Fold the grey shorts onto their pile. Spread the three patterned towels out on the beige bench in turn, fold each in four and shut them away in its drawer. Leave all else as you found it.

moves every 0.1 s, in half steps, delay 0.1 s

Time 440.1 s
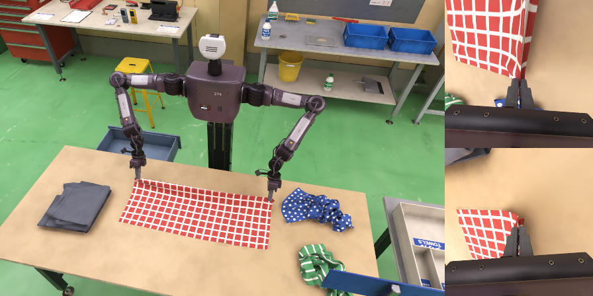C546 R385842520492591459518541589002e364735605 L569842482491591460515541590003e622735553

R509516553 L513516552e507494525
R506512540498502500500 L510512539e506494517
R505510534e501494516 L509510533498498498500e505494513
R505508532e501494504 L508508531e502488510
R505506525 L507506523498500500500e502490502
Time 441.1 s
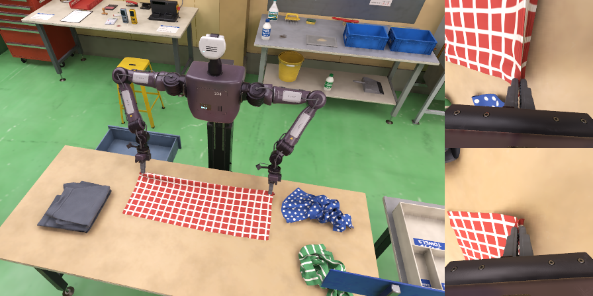C546 R388847532492591459518542589002e366733612 L571847494491591458515542589003e623732558

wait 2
R498506498 L502506498502500500500
R497514495502500500500 L501514494504500499500
R499516494506500499500 L501516494505498497500
R498516498506500501500 L502514498505498497500
R498512502506500501500 L500512502506500499500
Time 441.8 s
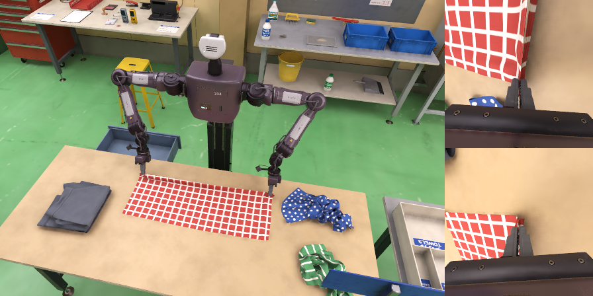C546 R387850531493592460518540590002e365734608 L571850493492592461515540590003e622734555

R500510508506500499500 L504512507506500499500
R500508510506502499500 L504510509506500499500
R500508512506502499500 L504508511505500497500
R500504508
R499500504502500502500 L503500504
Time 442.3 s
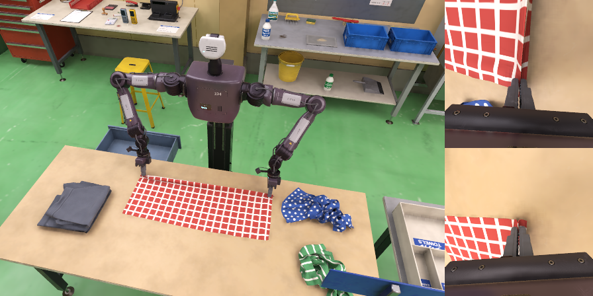C546 R388853532493594465519535592002e364735605 L571853495493594466516535592003e622735552

hold
hold
R498498502500500500510 L502498502502500500510
R498498502500500500505 L503498504502500500505
R498500502500502500508 L502498502500500500507
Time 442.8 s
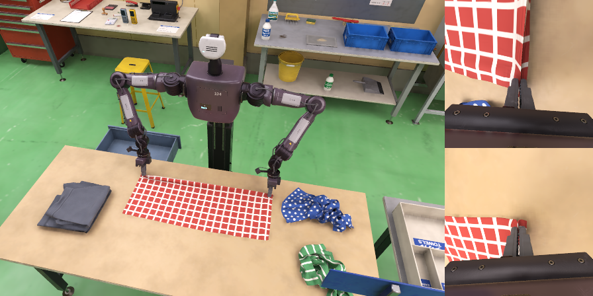C546 R388853532494594466518535592002e364735605 L571853495493594467516534593003e621735552

L503498504
R501498504 L501498504500500500505
R501498506500500500507 L501498506
R501498506500500500518 L501498506500500500518
R504498507502500500500 L502498508
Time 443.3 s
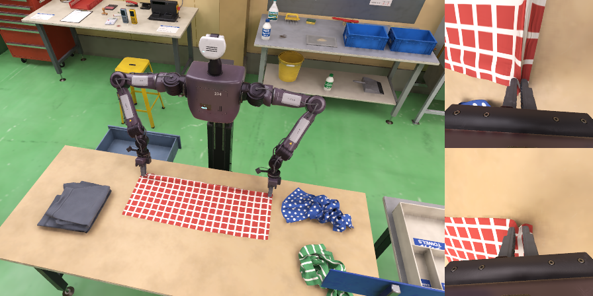C546 R388853533493594466519535592020e364735605 L572853495493594467516534593020e622735552

R502500510502500500509 L502498510502500500509
R502496510502500500500 L502496510504500499500
R503498514504500499508 L500496512504500499508
R504494511 L500492512
R503492514504500499500 L502490512502500500500
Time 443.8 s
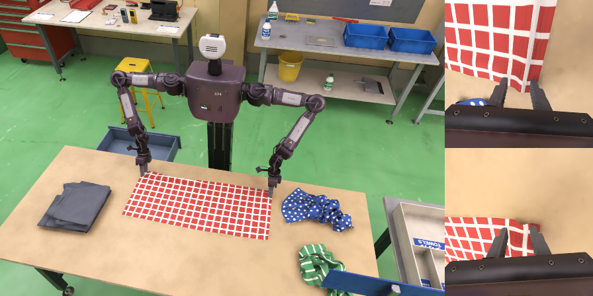C546 R388852535494595468519532593040e365735606 L572852497493595469516532593040e622734553

R502482512506500499500 L502484510506500499500
R502474510508500498503 L502474510508500498503
R502462510508500498500 L502462510510500498500
R502452510508500498500 L502452510510500498500
R502442512510500498500 L502444512508500498500
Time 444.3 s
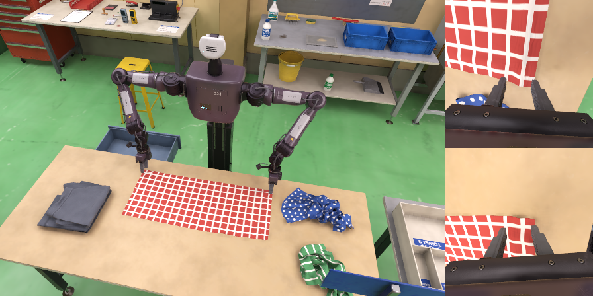C546 R389847538495596474520527594043e365733610 L573846500494596474516526595043e623732557

R502442510510500498500 L502442510508498498500
R501464506 L502462508
R500488502 L500488502502500498500
L500500500
hold
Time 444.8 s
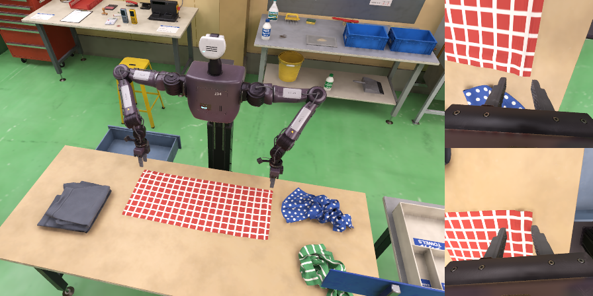C546 R389836539496598479520521596043e367732615 L573836502496598480516521596043e623730561

hold
hold
R500500502
R502500500
hold
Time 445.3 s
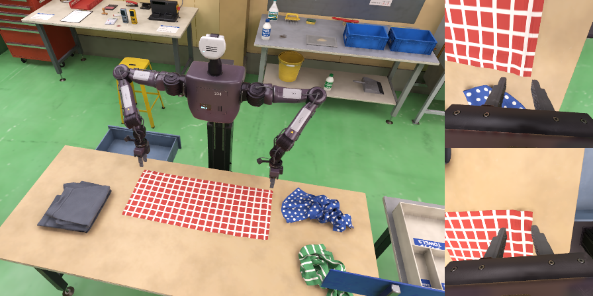C546 R389836539496598479520521596043e367732615 L573836502496598480516521596043e623730561

hold
R500500502
hold
R514498499500492502500 L488498492500494502500
R538496494503482504500 L466494472501482504500
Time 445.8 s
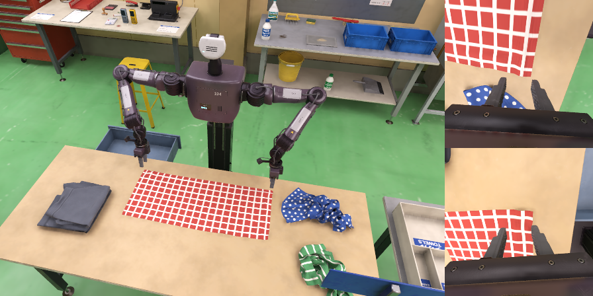C546 R390836539496598479517521596043e366732613 L572836501496598480514521597043e623731560

R553496489505474503500 L449492460501476506500
R556496486505472503500 L444492456501474506500
R559496490505470503500 L442492459501472506500
R558496492505470503500 L443494463501472506500
R558496492505472503500 L441494463499474506500
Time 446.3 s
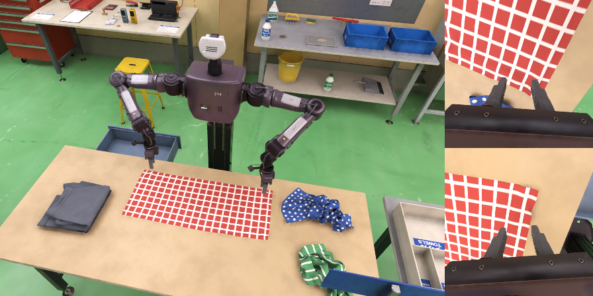C546 R404835536498598483493517598043e364734603 L559834490496598480491519598043e619736544

R558498492503472504500e499506427 L439496462499472506500
R557498490503472504500e502506420 L439496462501472506500e457510429
R557498488505472505500 L439496464501474506500e453510432
R558500492505472503497 L439496464501474504497
R557498490505472503500 L438500468501472504500
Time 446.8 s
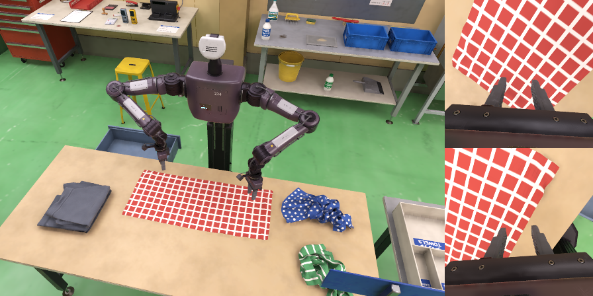C546 R422835532498599487464512592043e365737578 L540833478496598480463517591043e606741522

R558498492505472503500 L436498466501472506500
R557498490505472503500 L436498466501474506500
R557500490505472503500 L436498468499474506500
R557502490502472502500 L434500469499472506500
R557502490502472500500 L434502469501472506500
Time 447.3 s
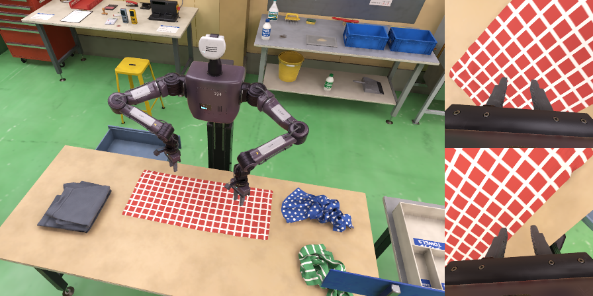C546 R436835529498600490442507581040e371740560 L524833470496598480442514580040e594745511

R557504490504472499500 L432504469501474506500
R557506490504472501500 L431506471501474506500
R557508490504474501500 L431510471501474504500
R557510490504472501500e548508445 L429512472501474504500
R555512491502472500500e553504450 L427512474501472506500
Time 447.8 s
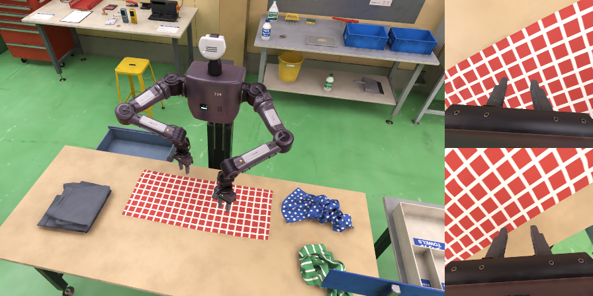C546 R453837526500600495421503561040e385743540 L502836460497598481421509560040e571750500

R557512490502472500500e552506455 L427512474501472506500
R557514490504472501500e553514458 L427514474501474506500
R556516493504474501500e554518464 L425516475499474506500
R555516491504474499500e555512468 L423518475499474506500
R557516490504472499500 L424520477501474506500
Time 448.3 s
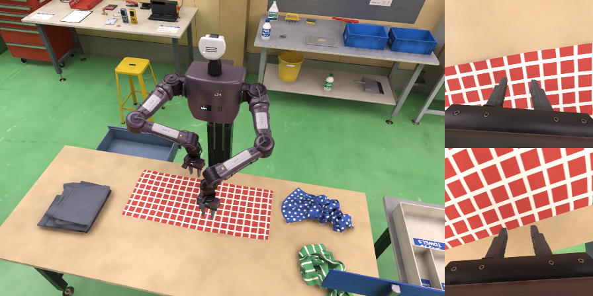C546 R469842522500600498407501538040e401746529 L481841452496598481407504538040e548754498

R557518490502472500500 L424520479501472506500
R543514493502480500500 L441514484501478504500
R520506498502490500500 L474504493
R504500501500498500500
L504496501498500500500
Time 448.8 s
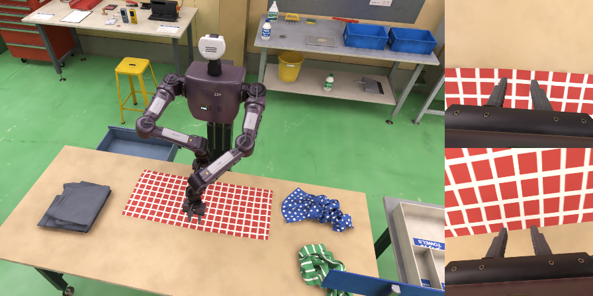C546 R478845520501600501403500523040e410748525 L469845448496598482403501523040e531755500

L503498504
hold
R502510502 L498510500
R508530500500496500500 L489528498500498500500
R512540500 L485538499502496500500
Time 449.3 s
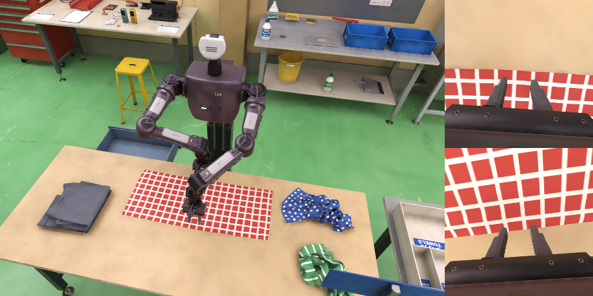C546 R479848520500600500403500522040e411750525 L468848448496598482403501523040e528756502

R510534500500496500500 L488532500502496502500
R506526501498496500500 L496524501502496502500
R504518501 L500516502500498500500
R502512502 L503510504
R500508502 L503506505
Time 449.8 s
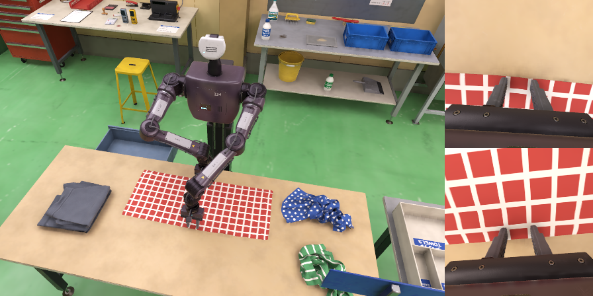C546 R480855520500600500402500520040e414754525 L466854447497599483402500520040e520759506

L503504505
L503504504
R500506502
hold
hold
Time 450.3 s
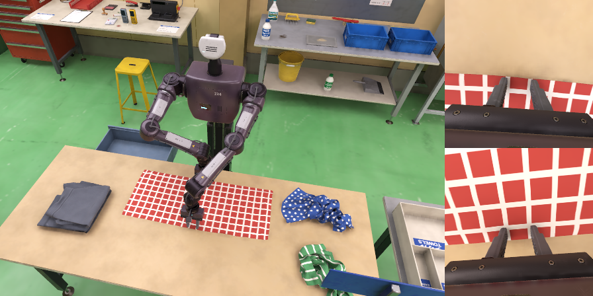C546 R480855520500600500402500520040e414754525 L466854447497598483402500520040e519759506

R500506502502500500497 L503504505500500500497
R500506502500500500508
hold
L503504504500500500497
R500506502500500500497
L503504505500500500497
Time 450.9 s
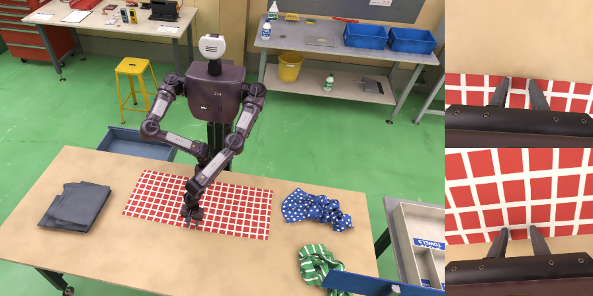C546 R480855520500600500402500520037e414754525 L466854447497598483402500520034e519759506

hold
L503504505500500500497
R498506502500500500497
L505504505500500500497
R498506502500500500497
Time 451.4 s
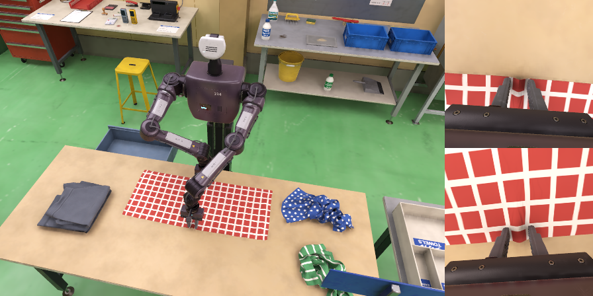C546 R480855520500600500402500520032e414754525 L466854447497598483402500521029e519759506

L503504504502498500497
R500506502500500500497
L503504505500500500497
R500506502502502500497
L505504505500500500497
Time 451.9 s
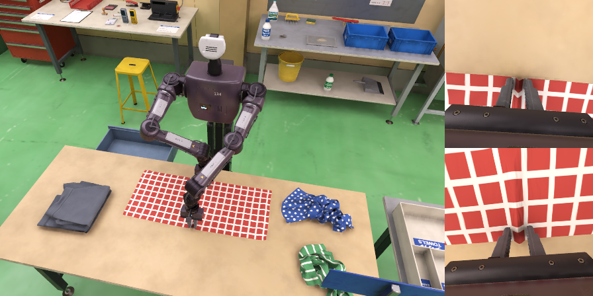C546 R480855520500600500402500520024e414754525 L466854447497598483402500520020e518758506

R500506502500500500497
L505504505500500500497
R498506502500500500497
L503504505500500500497
R498506502500500500497
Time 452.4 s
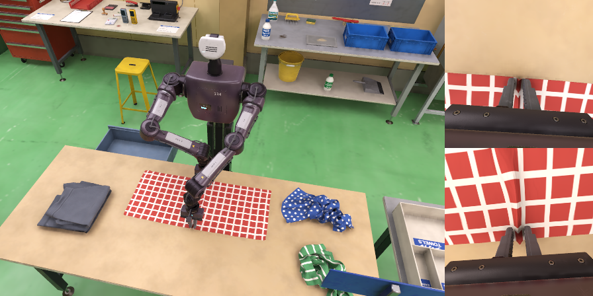C546 R480855520500600500402500520018e414754525 L466854447497598483402500520015e519759506

L503504505500500500497
R500506502500500500497
L503504505500500500497
R501506504500500500497
hold
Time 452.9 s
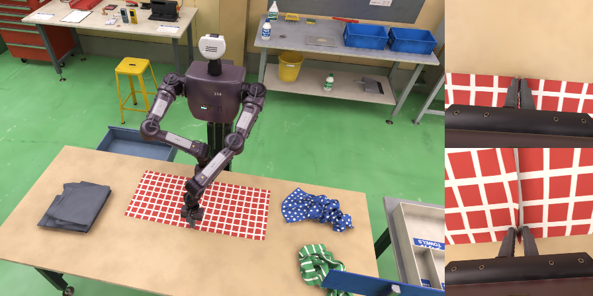C546 R480855520500600500402500520013e414754525 L466854447497598483402500520003e519759506

R498506502500502500497
hold
R498506502500500500497
hold
hold
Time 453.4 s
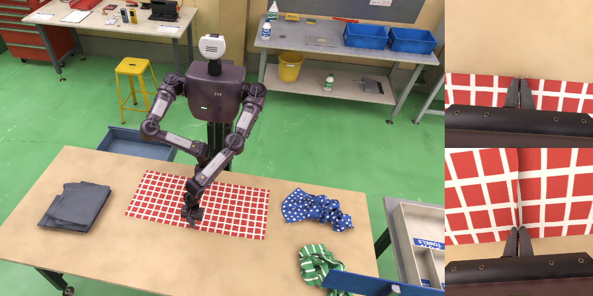C546 R480855520500600500402500520003e414754525 L466854447497598483402500520003e519759506

hold
hold
R498506502500500500508
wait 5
R498506502500500500490
hold
hold
hold
hold
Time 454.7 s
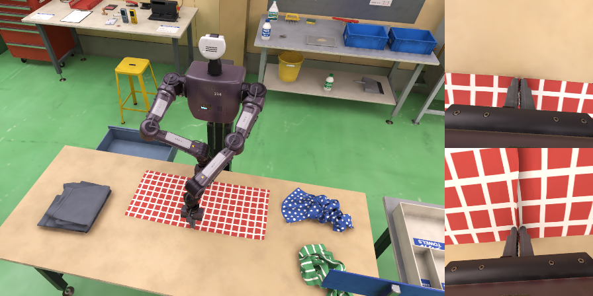C546 R480855520501600500402501520003e414754525 L466854447497598483402500520003e519759506

hold
hold
R500470502 L503470504
R502436500496500503500 L501436504
R504422499495500503500e499448486 L502420502498500500500
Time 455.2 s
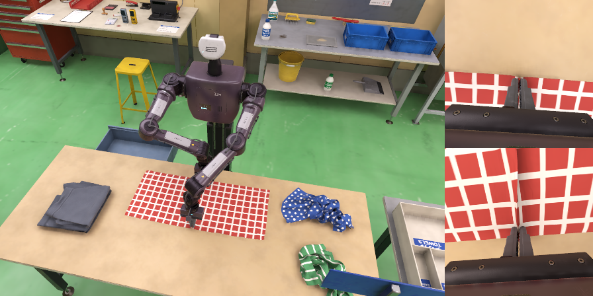C546 R480848519500600498402501520002e413751524 L466848447497598483402500520003e523756503

R504424501496500501500e505432485 L501422504496500503500
R498426500495498503500e505416485 L500424500496496503500
R494430499495496503500e506418491 L500430498497494505500
R489432498495494503500e505420497 L499434496495494505500
R487434497495492503500e503424504 L499434494495494505500
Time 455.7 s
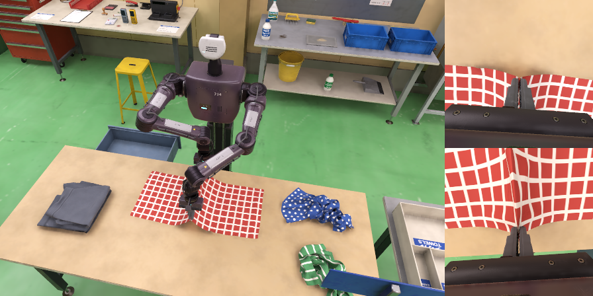C546 R479828519498600493401499517002e414729521 L465828446494597479401498517003e532749498

R483436495495492505500e498422509 L499434494495494505500
R478438494495494505500e491428514 L498434492495494505500
R478438492493494504500e481444518 L498438492495494505500e505464493
R476440493493494504500e483440524 L498440490495494505500e503456495
R474440493495494503500e484432530 L498440490495494505500e503450493
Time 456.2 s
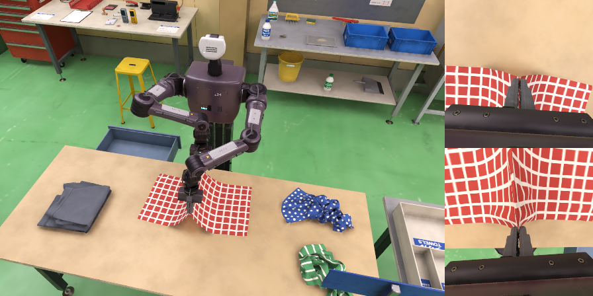C546 R473811517495599487401497511002e411710526 L465811443490596473401493511003e536739496

R474442491495492505500e480442531 L498440492495494507500e504448497
R471442490495490507500e487440535 L498440490496490509500e506454499
R467442488496486509500e490438539 L498440488499488513500
R465440487496484511500e483450538 L495440487499486515500
R460440484496484511500e483452544 L497440484497486515500
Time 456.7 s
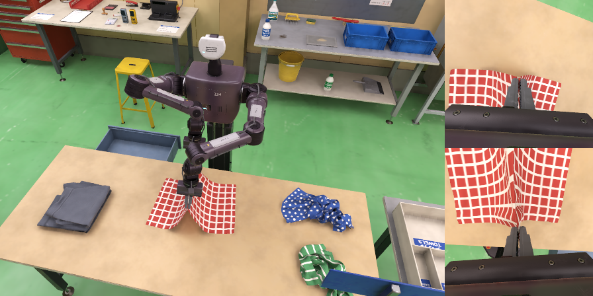C546 R464794513490598481401490500002e407693536 L463794439484594469401484502003e539728495

R455442481496484511500e484448552 L497442484497486515500
R453442479496486511500e480458551 L497442484499486515500
R448442478496486511500 L494442483499486513500
R446446475494484511500 L494446481497486513500
R445450473494484511500e487470548 L492448481497486515500
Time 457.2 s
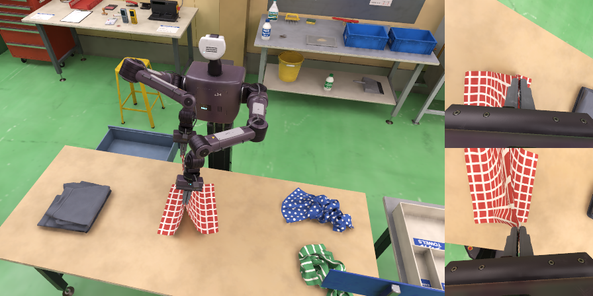C546 R451779506484596476403480486002e400683550 L462778433476590465405471489003e541723495

R445452473497486513500e494466548 L494452481497486515500
R449454472497484513500e490480539 L496454480497486515500
R449460472496484511500e486494530 L496460480499486515500
R447464470499486513500 L492464481501486514500
R446466468503486514500 L488468482503486516500
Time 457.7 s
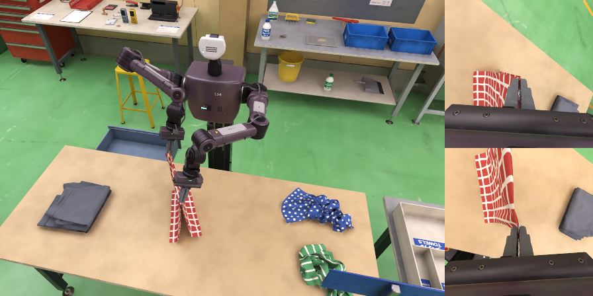C546 R437768499478593470408470474002e397678560 L460768428470587460411459478003e541721495

R446468466503486514500 L486470482504488518500
R446470466502486512500 L486470482504488518500
R446470464503484514500 L487470484504488518500
R445472462503484514500 L483470485504488518500
R445474460503486514500 L482474483506488517500
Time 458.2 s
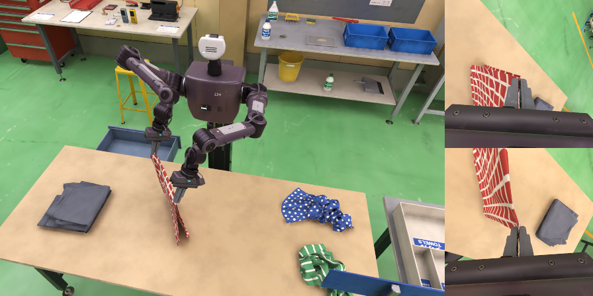C546 R420759487471591470418460459002e395677564 L455759422460582460424445465003e538719496

R442476459503486514500 L480476482505488515500
R442478457503486514500 L480478482504488518500
R440480455503484514500 L478480484504488518500
R441482453503484514500 L480484482504488518500
R446484456502486512500 L480486484503488516500
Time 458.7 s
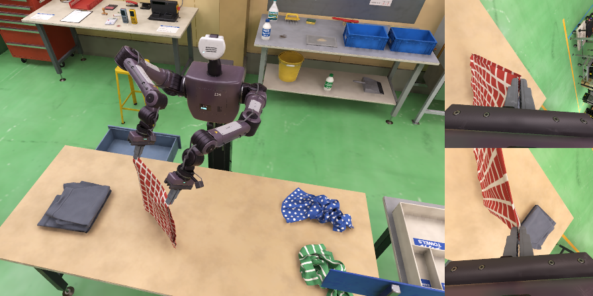C546 R404754476465588469429453448002e396677563 L449754416452578459436437455003e532718497

R468492474502492508500 L488492492502492510500
R491496494
hold
hold
hold
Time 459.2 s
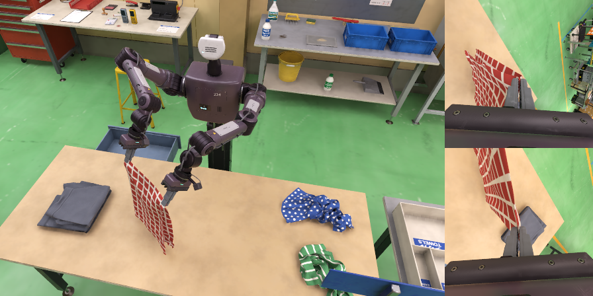C546 R398753471462587468434450444002e396678561 L446753414450575457442434451003e529717498

hold
R502500502 L505502505
hold
R505498503 L508498507
L506498507
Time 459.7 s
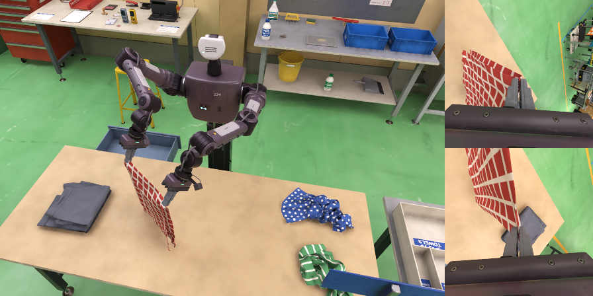C546 R398753471462587468434451444002e396678561 L446753414450575457442434451003e529718498

hold
hold
hold
hold
hold
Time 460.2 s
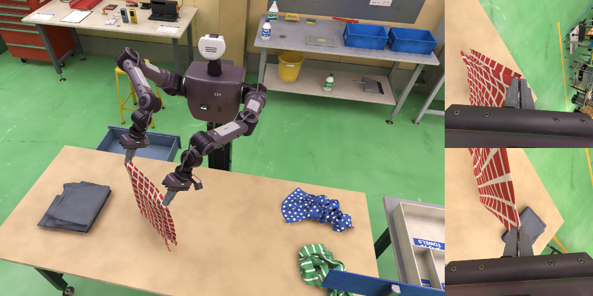C546 R398753471462587468434451444002e396678561 L446753414450575457442434451003e529718498

hold
hold
hold
hold
hold
